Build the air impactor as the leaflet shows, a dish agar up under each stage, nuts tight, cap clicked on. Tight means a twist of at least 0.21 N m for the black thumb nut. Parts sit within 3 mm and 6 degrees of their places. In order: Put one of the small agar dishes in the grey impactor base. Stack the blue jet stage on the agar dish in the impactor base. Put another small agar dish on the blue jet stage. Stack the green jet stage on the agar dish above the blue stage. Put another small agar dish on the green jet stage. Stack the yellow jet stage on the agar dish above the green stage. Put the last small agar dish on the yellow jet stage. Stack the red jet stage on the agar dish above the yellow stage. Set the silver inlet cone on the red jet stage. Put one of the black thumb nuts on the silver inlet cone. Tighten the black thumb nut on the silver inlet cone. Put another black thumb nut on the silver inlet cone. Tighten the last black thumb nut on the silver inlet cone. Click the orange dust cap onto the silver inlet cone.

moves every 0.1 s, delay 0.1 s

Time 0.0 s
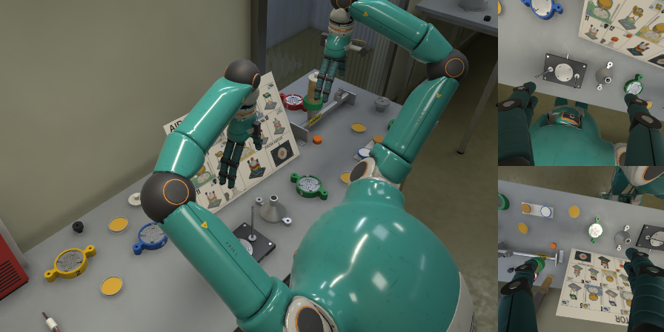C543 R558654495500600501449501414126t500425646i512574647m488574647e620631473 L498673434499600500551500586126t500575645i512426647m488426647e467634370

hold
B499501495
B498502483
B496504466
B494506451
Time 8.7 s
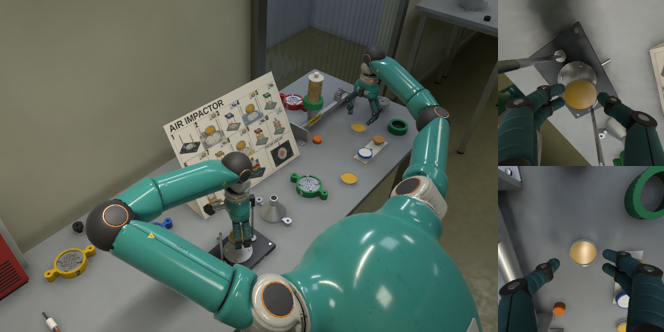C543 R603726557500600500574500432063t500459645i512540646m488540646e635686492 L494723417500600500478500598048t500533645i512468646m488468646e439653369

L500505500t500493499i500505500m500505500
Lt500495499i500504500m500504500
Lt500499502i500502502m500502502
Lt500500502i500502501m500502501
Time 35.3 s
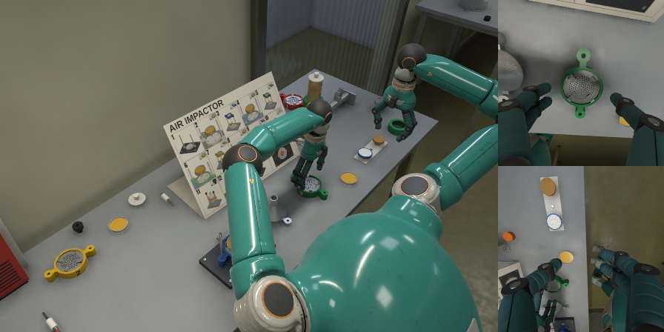C543 R606693494500600500573500432057t500463645i512537647m488536646e667658456 L548727478500600500567500575088t500553645i512448647m488448646e498665424

L500518500
L500513500t500494500i500504500m500504500
L500508500i500505500m500505500
L500504500t500495500i500505500m500505500
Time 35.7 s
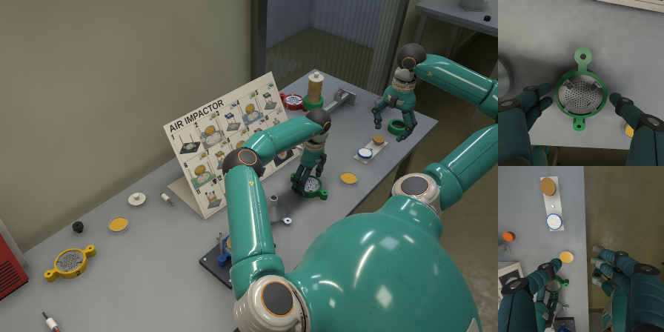C543 R606693494500600500573500432057t500463645i512537647m488536646e667658456 L548734479500600500566500575083t500550646i512450647m488450646e497669425

Li500505500m500505500
Lt500504500i500505500m500505500
Li500505500m500505500
Li500505500m500500501
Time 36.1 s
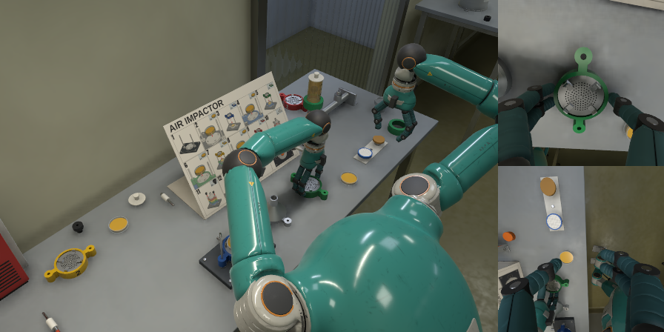C543 R606693494500600500573500432057t500463645i512537647m488536646e667658456 L548735479500600500567500575078t500550646i512456647m488455646e497669425

Li500505500m500499500
Lt500497500i500501500m500501500
Lt500492500i500503500m500505500
Lt500487500i500507500m500509500
Lt500484499i500511499m500511499
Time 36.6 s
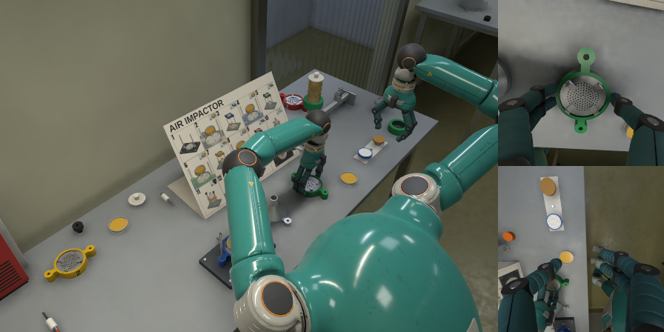C543 R606693494500600500573500432057t500463645i512537647m488536646e667658456 L548735479500600500566500575076t500550645i512458647m488457647e497669425

Li500512499
R499501500 Lt500485499i500513499m500512499
R495507499 L500499500
R489514498t500496500i500503500m500504500e498504507 L500496500
R482525497 L499488499500499499500
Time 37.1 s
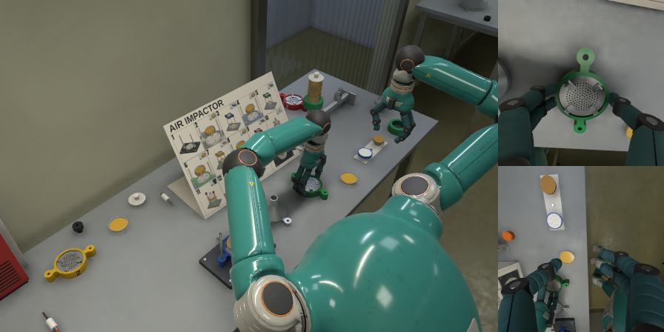C543 R605695493500600500573500432057t500462645i512537647m488536646e667658457 L548735479500600500566500575073t500548645i512459647m488458647e497669425

R475534496m500503500 L497478497500498499500
R470540495 L491466489500493500500
R468542495 L484458481500486500500e479468486
R470541495500500500500 L476456473500480500500
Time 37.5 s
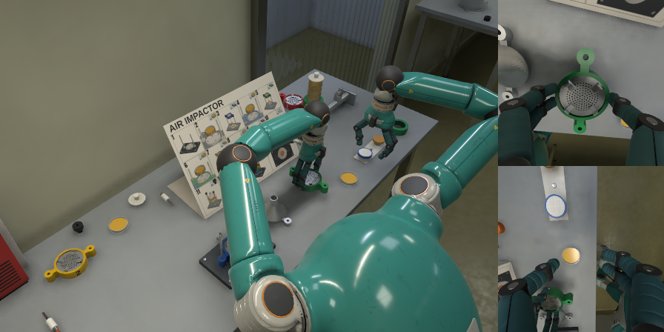C543 R593711492500600500573500432064t500459645i512539647m488540646e663660463 L545723475500600500560500580073t500548645i512459647m488458647e494664423

R473536495 L471458467499477500500
R480527497 L469461463499474499500
R487517498 L467463461499473499500
R494508499 L466466460499472500500
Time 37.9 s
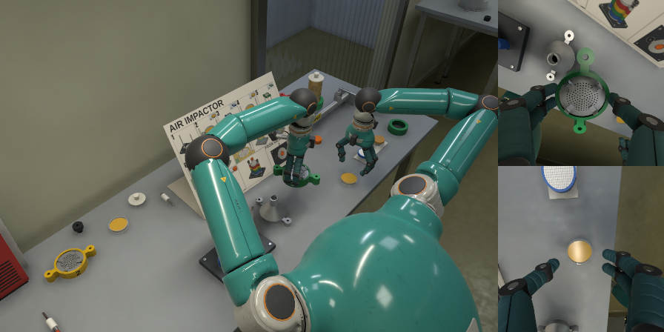C543 R583725490500600500573500432064t500459645i512539647m488540646e656664473 L532706461501600501528499596073t500548645i512459647m488458647e479649412

L465469459499471500500
L463477457499469500500e466479455
L460485455499468500500e466483450
L459493454499467500500e467489447
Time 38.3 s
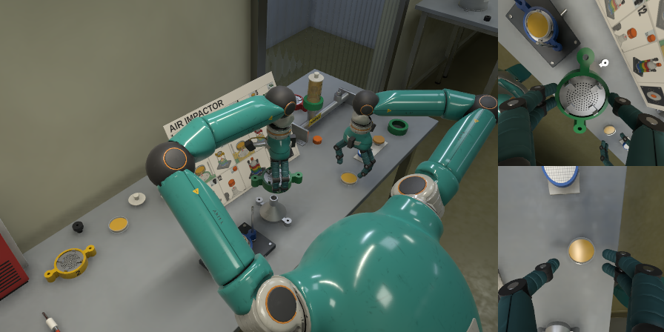C543 R582726490500600500573500432064t500459645i512539647m488540646e655665475 L517694442500600501484499599073t500548645i512459647m488458647e464639395

L459498453499467500500e468497447
L461499455499469500500e468508451
L465499460499472500500e473511455
L473500470499478500500e483507464
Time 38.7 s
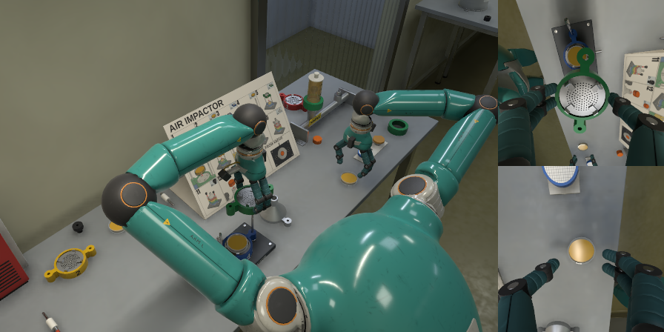C543 R582726490500600500573500432064t500459645i512539647m488540646e655665475 L500693422500600501440499580073t500548645i512459647m488458647e449638372

L483500481499486500500
L492500491499493500500
hold
L500499500499500500500
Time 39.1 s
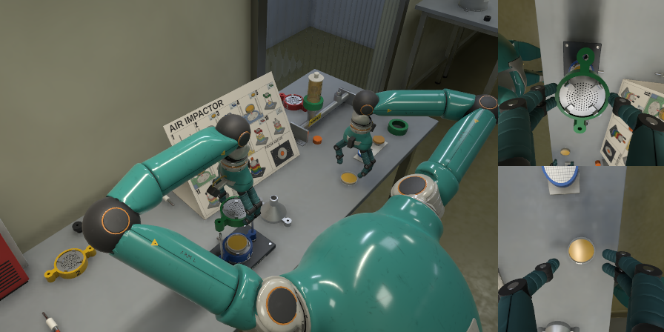C543 R582726490500600500573500432064t500459645i512539647m488540646e655665475 L493694415500600501426500568073t500548645i512459647m488458647e444640360

hold
hold
hold
L500506498
L500513497500499500500
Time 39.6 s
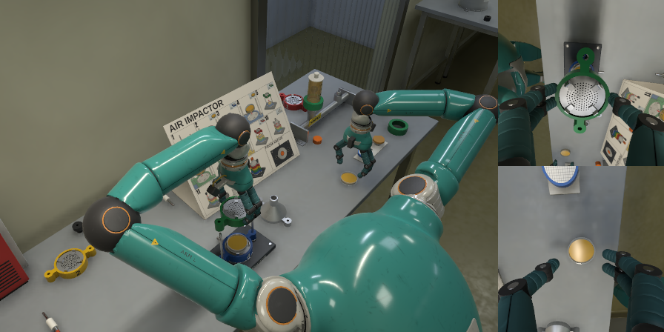C543 R582726490500600500573500432064t500459645i512539647m488540646e655665475 L493693415500600500427500568073t500548645i512459647m488458647e444640360

L500515497
L501516499
L500523500
L500532500
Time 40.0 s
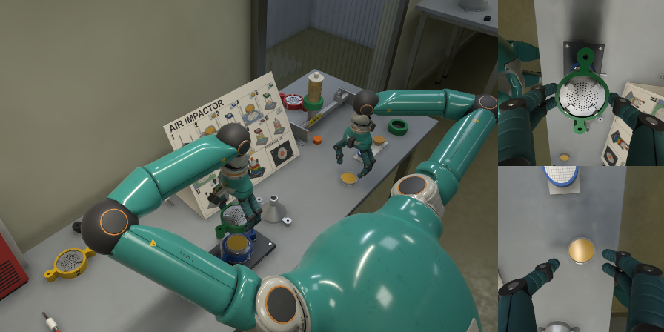C543 R582726490500600500573500432064t500459645i512539647m488540646e655665475 L494701414500600500426500567073t500548645i512459647m488458647e442643361

L499538500e495512507
L499540500e496511508
L500533499
L500523499
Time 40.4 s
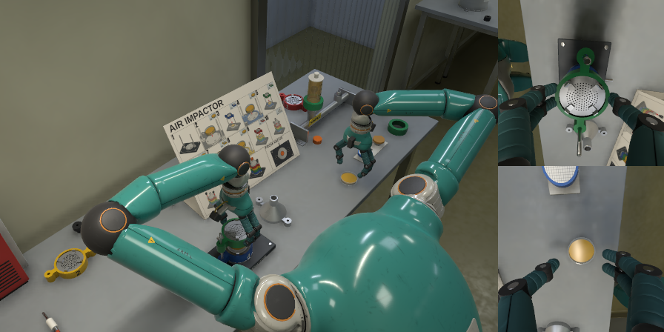C543 R582726490500600500573500432064t500459645i512539647m488540646e655665475 L494715414500600500426500567073t500548645i512459647m488458647e440647363

L499515499
L499511499500500501500
hold
hold
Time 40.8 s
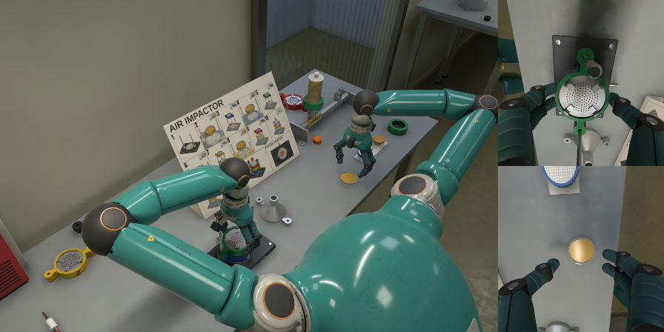C543 R582726490500600500573500432064t500459645i512539647m488540646e655664475 L494723414500600500426500567073t500548645i512459647m488458647e439650365

L499501500
hold
R499501500
R499506500
R500512499
R500517499
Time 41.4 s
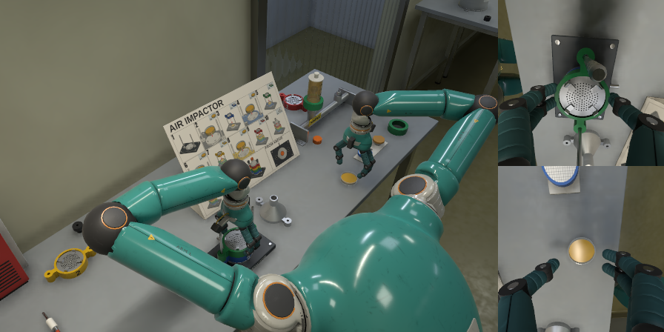C543 R582728490500600500573500432064t500459645i512539647m488540646e655665475 L494723414500600500426500567073t500548645i512459647m488458647e439650366

R500519500
R500517500
R499513500t500504500i500496500m500496500
R499508500t500505500i500495500m500495500
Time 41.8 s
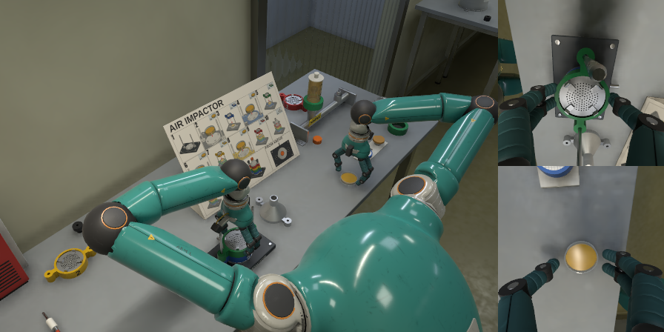C543 R582735490500600500573500432064t500459645i512539647m488540646e655666476 L494723414500600500426500567073t500548645i512459647m488458647e439650366

Rt500505500i500495500m500495500
R500501500t500505500i500495500m500495500
Rt500505500i500495500m500495500
Rt500505500i500495500m500495500
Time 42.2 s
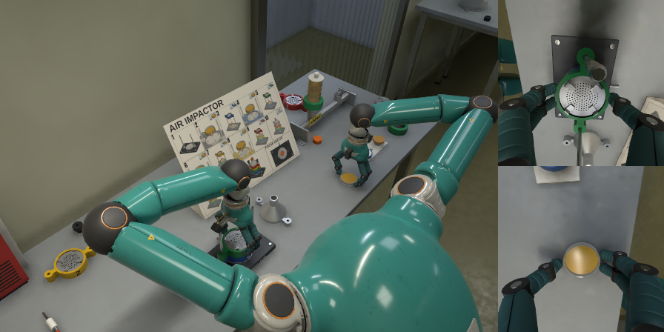C543 R582737490500600500573500432052t500465645i512534647m488534647e654666476 L494723414500600500426500567073t500548645i512459647m488458647e439650366

Rt500499500i500500499m500495500
Rt500502500i500498500m500499500
Rt500506499i500496499m500497499
Rt500510498i500493499m500495499
Rt500510498m500494499
Ri500492499m500493499
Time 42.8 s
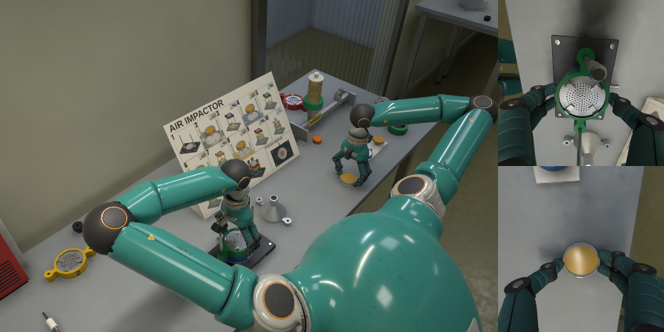C543 R582737490500600500573500432048t500467645i512532646m488531646e654666476 L494723414500600500426500567073t500548645i512459647m488458647e439650366

hold
Lt500489500i500510499m500509499
R500498500 Lt500496500i500503500m500503500
R500495500 L499500500t500501500i500499500m500499500
R498487499 Lt500502500i500498500m500498500
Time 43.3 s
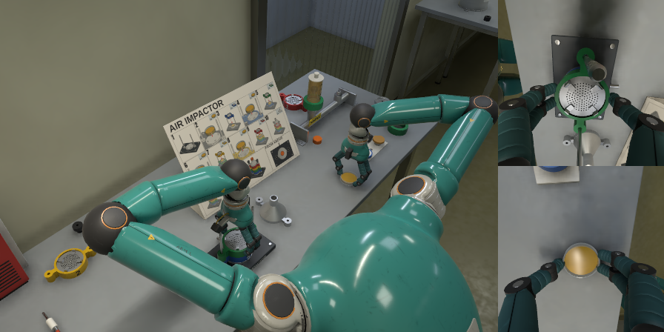C543 R582736490500600500573500432048t500467645i512532646m488531646e654666476 L494723414500600500426500567074t500549645i512458647m488457647e439650366

R493478495 Lt500503500i500497500m500497500
R480471484 Lt500504500i500496500m500496500
R466469472 L500497500t500503500
R457471464e455510534 L500488500t500499500i500495500m500496500
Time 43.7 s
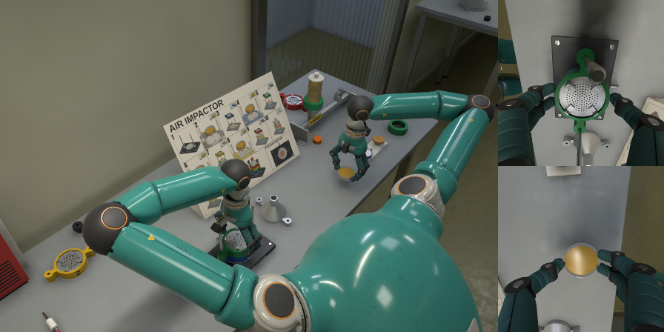C543 R576726485500600500573500432048t500467645i512532646m488531646e652666478 L494723414500600500426500567081t500552645i512455647m488454647e439650366

R453473461e441506535 L500476500t500499500i500495500m500495500
R452474460 L500459500t500501500i500495500
R452474460 L497447499t500501500m500497500
R452474460500500499500 L480449498e501489475
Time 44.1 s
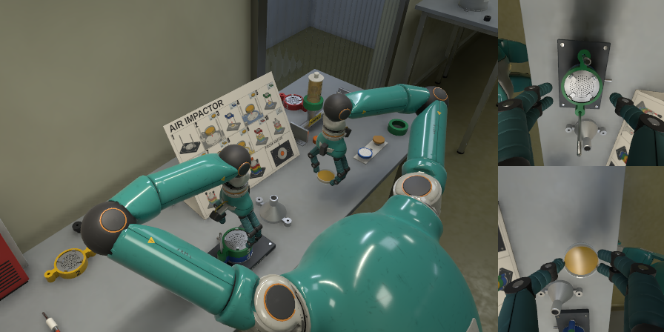C543 R555714468500600500573501432048t500467645i512532646m488531646e628670493 L493710414500600500426499567087t500553645i512449647m488449647e441646363

R451474460 L461460497500501499500e496499468
R450475459 L445478496e491510466
R451475459 L436494495500501500500e489517468
R451477459e438475479 L433504495500502501500e490519471
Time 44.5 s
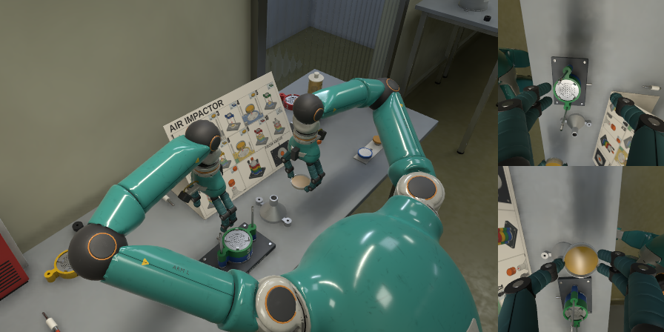C543 R534703451501600501573500432047t500467645i512532646m488531646e594665496 L475696413501600500427500568087t500553645i512448647m488448647e439646350

R450481459e445469472 L434509495e493517476
R449488458e446477468 L435515496500501501500
R448494457e446486465 L436520496
R447500458 L436524496500501501500
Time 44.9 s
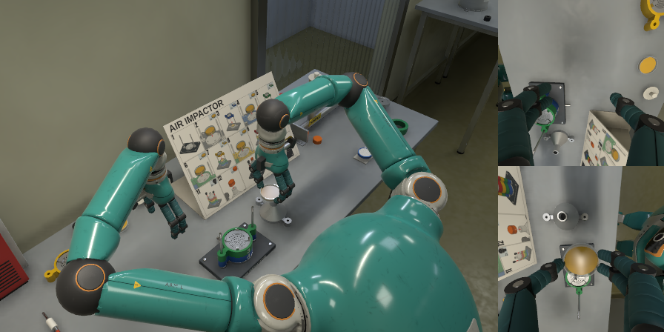C543 R512696432501600500573499432048t500467645i512532646m488531646e568653484 L447700410501600500428501569088t500553645i512448647m488448647e436653339

R450507460 L436524496
R466527471 L437524496501502501500
R483545485 L437523496
R494543496 L438523497500501502500
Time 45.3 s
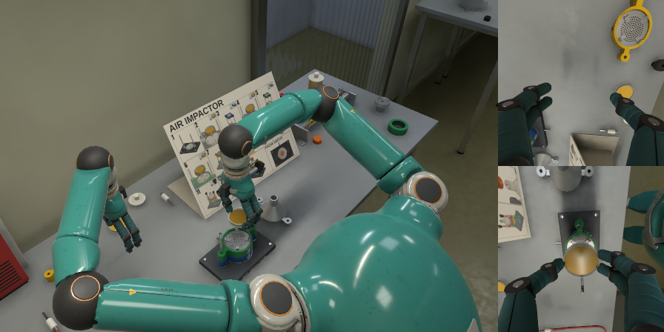C543 R493706417501600501573500432047t500467645i512532646m488531646e546656468 L416711408502600500430501571088t500553645i512448647m488448647e433661337

R499530500 L438524497500501502500
R500515501 L440523497e496509520
L445520497501501502500e496507524
L458515499
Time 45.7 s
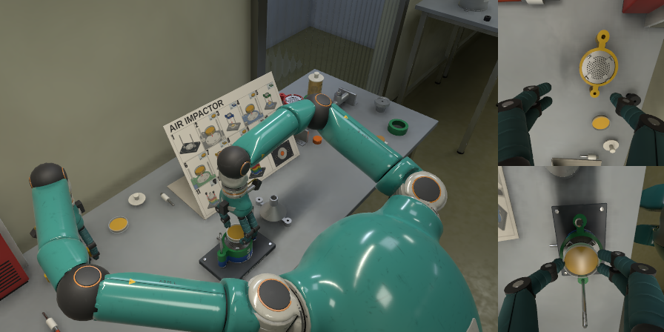C543 R493714417500600500573500432047t500467645i512532646m488531646e545660470 L393720406501600500430501572088t500553645i512448647m488448647e432664342

R501500500 L473511501500501502500
L487506502
hold
hold
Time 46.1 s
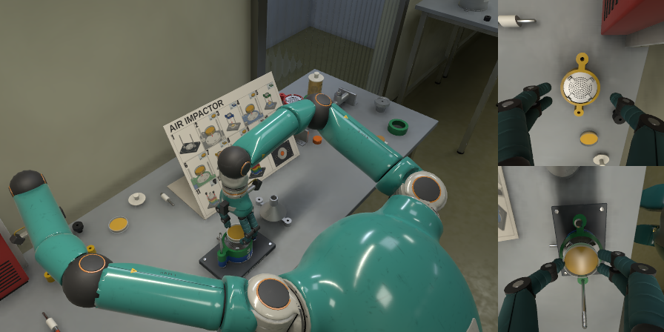C543 R493714417500600500573500432047t500467645i512532646m488531646e545660470 L382724406500600500431500573088t500553645i512448647m488448647e431667350

hold
L500500501
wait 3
R499506500
R499511499
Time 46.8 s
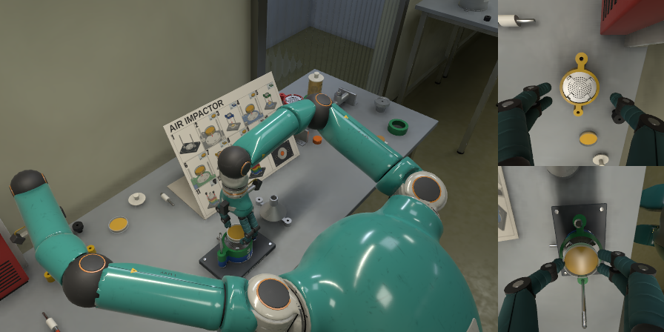C543 R493714417500600500573500432047t500467645i512532646m488531646e545661470 L383723406500600500431500572088t500553645i512448647m488448647e431667350

R500512499
R500509499
R500505500
hold
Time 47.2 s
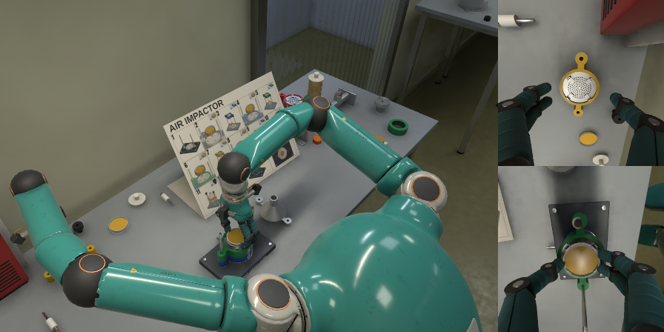C543 R493719417500600500573500432047t500467645i512532646m488531646e544663470 L383723406500600500431500573088t500553645i512448647m488448647e431667350

hold
L502507501
L503513502
L503519502500501499500
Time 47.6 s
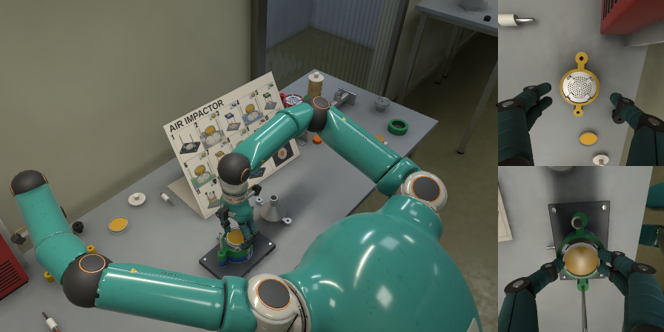C543 R493719417500600500573500432047t500467645i512532646m488531646e545663470 L383725406500600500431500572088t500553645i512448647m488448647e431667350

L503521502
L502519502
L500514501t500494500i500503500m500503500
L500509500t500493500i500504500m500504500
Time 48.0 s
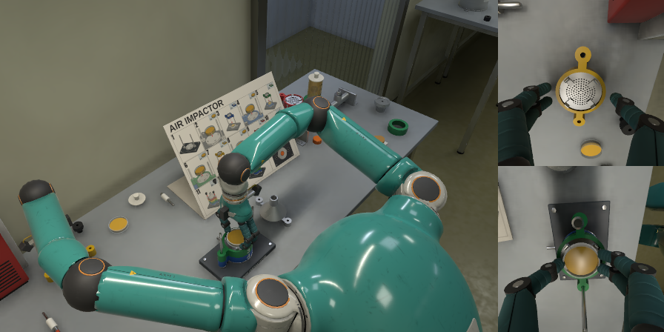C543 R493719417500600500573500432047t500467645i512532646m488531646e545663470 L384733407501600500432500573088t500553645i512448647m488448647e430670349

L500504500t500495500i500504500m500504500
Li500504500m500504500
Lt500504500i500504500m500504500
Li500505500m500505500
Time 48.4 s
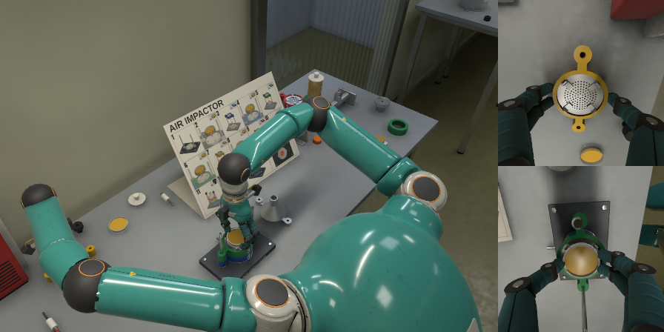C543 R493719417500600500573500432047t500467645i512532646m488531646e545663470 L384735407501600500432500573078t500548645i512454647m488454647e430671349

Lm500505500
Li500505500m500505500
Li500505500m500505500
Li500505500m500505500
